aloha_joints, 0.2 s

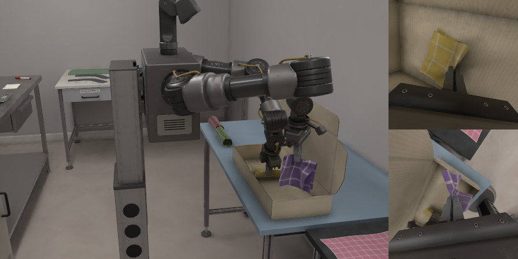R joints 109 40 -111 124 -68 2 38, 465 -237 226, 11 10 -99, -69 -70 -15, 3. L joints 89 -18 -130 78 -72 5 7, 469 37 39, 6 35 -93, 3 -94 -35, 3. Torso joints 789. Base. Camera -90 -1396 776, 15 93 -34, 99 -16 -1
[1.553, -0.309, -2.267, 1.366, -1.256, 0.095, 0.126, 0.03, 1.906, 0.701, -1.936, 2.170, -1.194, 0.036, 0.657, 0.02, 0.789, 0.000, 0.000, 0.000]

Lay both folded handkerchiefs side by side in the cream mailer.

[1.527, -0.334, -2.278, 1.311, -1.243, 0.096, 0.110, 0.04, 1.906, 0.702, -1.936, 2.171, -1.194, 0.036, 0.656, 0.04, 0.789, 0.000, 0.000, 0.000]
